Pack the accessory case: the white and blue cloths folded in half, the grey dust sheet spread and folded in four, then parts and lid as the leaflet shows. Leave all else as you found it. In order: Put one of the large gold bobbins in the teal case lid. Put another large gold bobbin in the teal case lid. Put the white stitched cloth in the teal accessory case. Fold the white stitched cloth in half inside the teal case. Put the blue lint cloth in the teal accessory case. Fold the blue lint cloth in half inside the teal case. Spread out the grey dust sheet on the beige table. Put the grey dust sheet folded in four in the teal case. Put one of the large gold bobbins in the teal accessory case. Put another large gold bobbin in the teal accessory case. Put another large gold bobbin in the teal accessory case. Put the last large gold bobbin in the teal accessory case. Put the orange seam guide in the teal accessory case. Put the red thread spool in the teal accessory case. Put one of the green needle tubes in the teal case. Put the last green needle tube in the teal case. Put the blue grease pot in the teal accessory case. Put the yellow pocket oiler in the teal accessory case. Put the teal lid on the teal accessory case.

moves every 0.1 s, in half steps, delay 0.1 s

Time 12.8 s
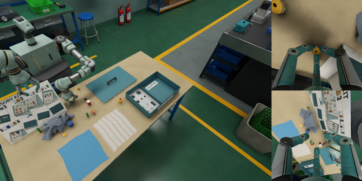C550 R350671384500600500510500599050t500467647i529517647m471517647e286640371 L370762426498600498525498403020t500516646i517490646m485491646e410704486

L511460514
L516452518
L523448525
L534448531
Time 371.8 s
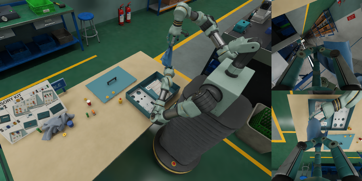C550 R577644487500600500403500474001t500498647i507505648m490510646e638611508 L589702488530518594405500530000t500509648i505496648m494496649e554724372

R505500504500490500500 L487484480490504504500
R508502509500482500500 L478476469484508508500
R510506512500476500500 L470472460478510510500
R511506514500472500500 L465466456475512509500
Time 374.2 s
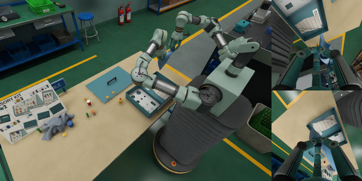C550 R587661500500600500473500404001t500498647i507505648m489510646e653618517 L555661463521594528423498563000t500509648i505496648m494496649e515637388

R508528502500462500500 L486444511472512523500
R508526502500462500500 L487444513473512524500
R507524503500464500500 L487448513473512522500
R506520501500470500500 L489454509477508520500
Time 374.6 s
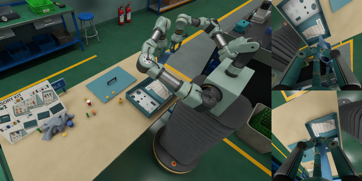C550 R588666501500600500494500400001t500498647i507505648m489510646e655620518 L552652465509599511427499569000t500509648i505497648m494496649e522619396

R506516501500478500500 L493464507482506516500
R504510500500486500500 L495476503489504512500
R502504499501492502500 L496486500
hold
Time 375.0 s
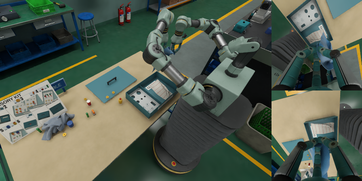C550 R589669501500600500507500400001t500498647i507505648m489509646e656622518 L551647467500600501430500571000t500509648i505497648m494496649e531607401

L500496496
R500498496500500500500
hold
hold
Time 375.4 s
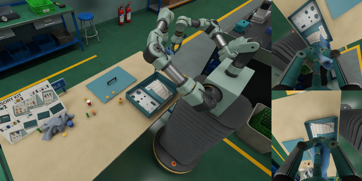C550 R589669501500600500508500400001t500498647i507505648m489509646e656622519 L550646467500600501430499571000t500509648i505497648m494496649e531606401

hold
hold
hold
R500496496 L500498496
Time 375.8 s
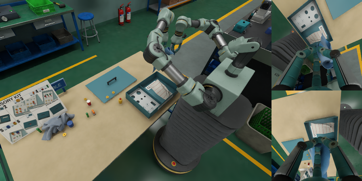C550 R589669501500600500508500400001t500498647i507505648m489509646e656622519 L550646467500600501430499571000t500509648i505497648m494496649e531606401

hold
hold
R500498496 L501498494
hold
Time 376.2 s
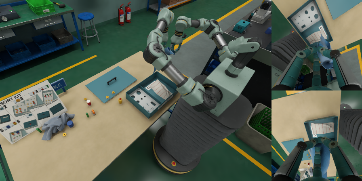C550 R588669501500600500508500400001t500498647i507505648m489509646e656622518 L550646467500600501430499571000t500509648i505497648m494496649e531606401

hold
hold
hold
hold
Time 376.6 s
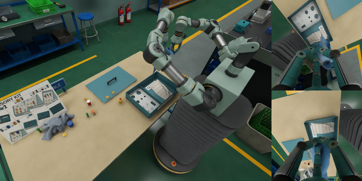C550 R588669501500600500508500400001t500498647i507505648m489509646e656622518 L550646467500600501430499571000t500509648i505497648m494496649e531606401

hold
hold
hold
hold
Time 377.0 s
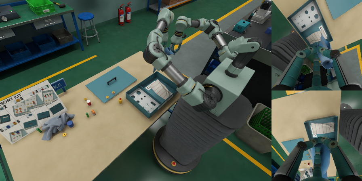C550 R588669501500600500508500400001t500498647i507505648m489509646e656622518 L550646467500600501430499571000t500509648i505497648m494496649e531606401

hold
Rt500514491i481488486m513489491 L501498497
Rt500500497i494496493m503495496
Rt500478500i514507498m487504500
Rt500465501i525514499m479510501
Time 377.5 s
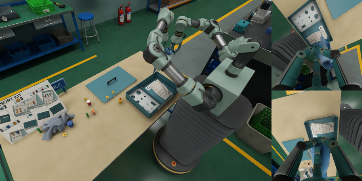C550 R588669501500600500508500400001t500497647i508504648m489509645e656622518 L550646467500600501430499571000t500509648i505497648m494496649e531606401

Rt500471500i526516500m478512502
Rt500484499i516510500m487507501
Ri506504500m495503500
Rm499500500
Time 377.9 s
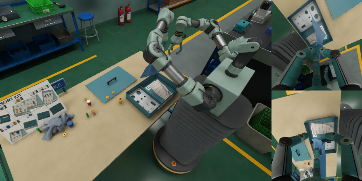C550 R588669501500600500508500400057t500464647i532518646m468519646e656622518 L550646467500600501430499571000t500509648i505497648m494496649e531606401

hold
hold
R502498499
hold
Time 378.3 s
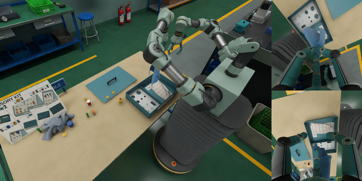C550 R588669501500600500508500400060t500462647i533519647m467519646e656622518 L550646467500600501430499571000t500509648i505497648m494496649e531606401

R504498500
hold
R504496500
hold
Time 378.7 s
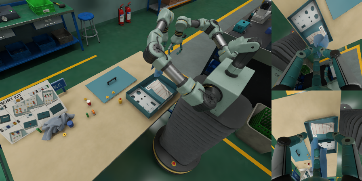C550 R589669501500600500508500400060t500462647i533519647m467519646e656622519 L550646467500600501430499571000t500509648i505497648m494496649e531606401

R504498500498498501500
R506502501496496505500
R508504505492494510500
R513506509488492515500
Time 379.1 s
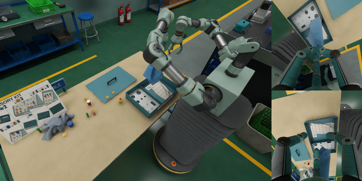C550 R589669502499600499509499400060t500462647i533519647m467519646e657623519 L550646467500600501430499571000t500509648i505497648m494496649e531606401

R515508512484488520500
R518512513482486521500
R518512513481486522500
R516514511481486522500
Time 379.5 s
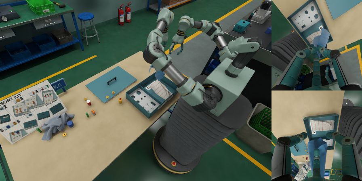C550 R591671504489599491515493401060t500462647i533519647m467519646e665628522 L550646467500600501430499571000t500509648i505497648m494496649e531606401

R513516509480486525500
R506520506480486525500
R500524500481486526500
R493528493482486528500
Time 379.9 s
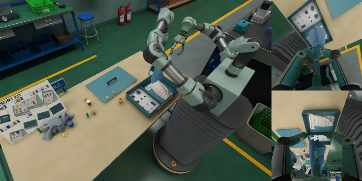C550 R593674505477595479525485404060t500462647i533519647m467519646e674636524 L550646467500600501430499571000t500509648i505497648m494496649e531606401

R487532487482486531500
R482536483482488531500
R479538482482488531500
R478540481482488531500
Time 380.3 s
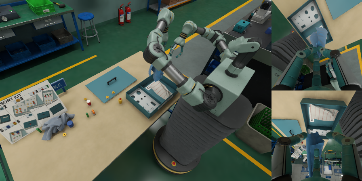C550 R591679504464587467535480409060t500462647i533519647m467519646e680646524 L550646467500600501430499571000t500509648i505497648m494496649e531607401

R478540481482488531500
R478540481482490531500
R478538481482490531500
R478538481482490531500
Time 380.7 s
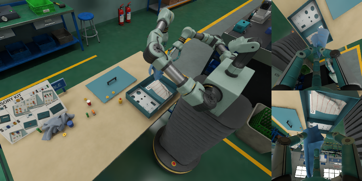C550 R586686501452576456545478414060t500462647i533519647m467519646e683657523 L550646467500600501430499571000t500509648i505497648m494496649e531607401

R479536482483490530500
R483530485486490526500
R487522487489492519500
R492512491493496512500
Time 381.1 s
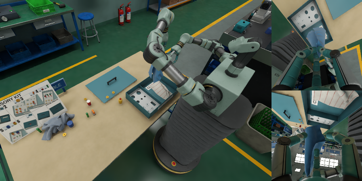C550 R583692499444562446554478419060t500462647i533519647m467519646e685667521 L550646467500600501430499571000t500509648i505497648m494496649e531607401

R496506493
R498500494499500503500
hold
hold
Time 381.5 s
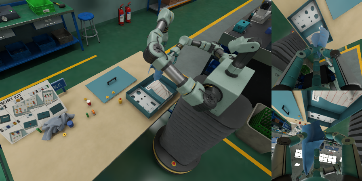C550 R581694498441557443557479421060t500462647i533519647m467519646e685670521 L550646467500600501430499571000t500509648i505497648m494496649e531607401

hold
hold
hold
hold
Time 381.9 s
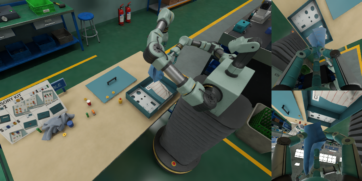C550 R581694498441557443557479421060t500462647i533519647m467519646e685670521 L550646467500600501430499571000t500509648i505497648m494496649e531607401

hold
hold
hold
hold
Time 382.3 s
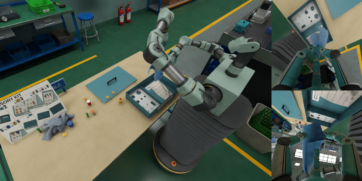C550 R581694498441557443557479421060t500462647i533519647m467519646e685670521 L550646467500600501430499571000t500509648i505497648m494496649e531607401

hold
hold
hold
hold
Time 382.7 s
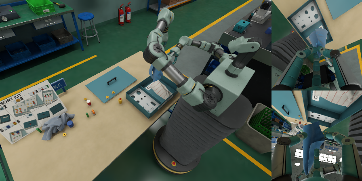C550 R581694498441557443557479421060t500462647i533519647m467519646e685670521 L550646467500600501430499571000t500509648i505497648m494496649e531607401

hold
hold
hold
hold
